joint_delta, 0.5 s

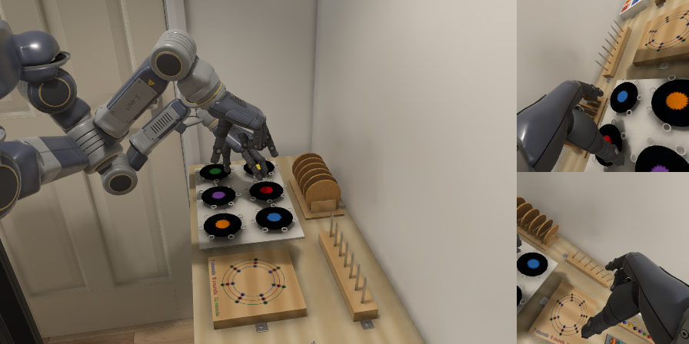R joints -65 76 49 100 -65 -98 -19, 493 -37 312, 0 0 -100, 100 0 0, 72, tips 15 -12 123, 15 106 124, 6 44 75, -10 40 66, -21 39 60. L joints 32 27 -20 102 41 -90 -44, 515 211 129, 19 -2 -98, -69 70 -15, 96, tips 15 12 123, 23 -106 124, 6 -106 125, -10 -40 66, -21 -39 60. Torso joints 581. Base. Camera 406 -772 704, 13 85 -50, 99 -16 -3

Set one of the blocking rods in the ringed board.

R502501501506502498494499t500500500i500500500m500500500r500500500l500500500 L497499498504496500505500t500500500i500500500r500500500l500500500 B514564493
